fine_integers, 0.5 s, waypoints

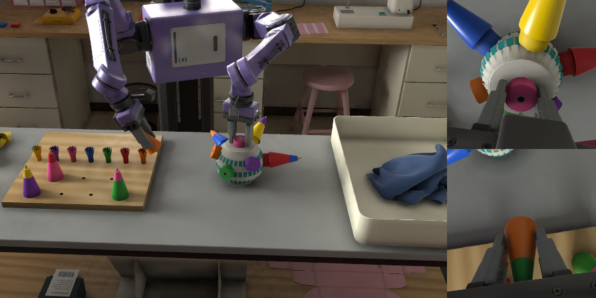R 539 -262 139, 13 42 -90, 94 -33 -1, 39. L 603 -1 132, 1 -1 -100, 68 73 0, 40. Base. Camera 1866 -440 940, -81 25 -53, 29 96 0
53928,-26162,13876,-23008,-16292,-5225,3900,60263,-53,13226,11450,29173,-58,4015,0,0,0

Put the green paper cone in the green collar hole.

54367,-18184,13953,-20038,-14574,-9159,3660,60285,-59,12810,11468,29186,-48,3227,-7,0,-2
